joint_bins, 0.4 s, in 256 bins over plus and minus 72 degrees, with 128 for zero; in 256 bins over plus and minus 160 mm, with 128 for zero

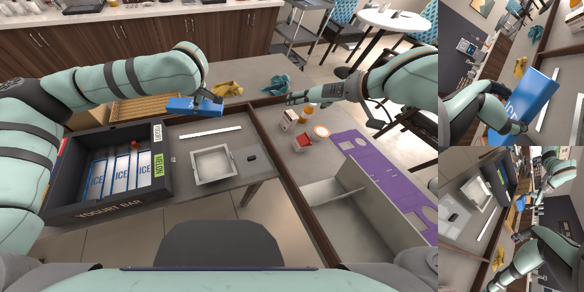R joints 43 90 -25 125 105 -55 -26, 471 -261 314, 56 -12 -82, 21 98 0, 81, tips 13 -10 103, 18 89 104, 3 90 105. L joints 86 44 -63 111 90 -116 106, 506 68 282, 5 18 -98, -99 16 -2, 49, tips 12 -9 105, 20 -70 105, 6 -70 106. Torso joints 265. Base. Head 0 50. Camera 123 -1 608, 56 0 -83, 0 -100 0

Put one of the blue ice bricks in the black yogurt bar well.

128 128 128 128 128 128 128 255 128 128 128 128 128 128 128 128 128 109 153 145 150 122 152 83 108 128 128 128 128 128 128 128 128 128 128 128 128 128 128 128
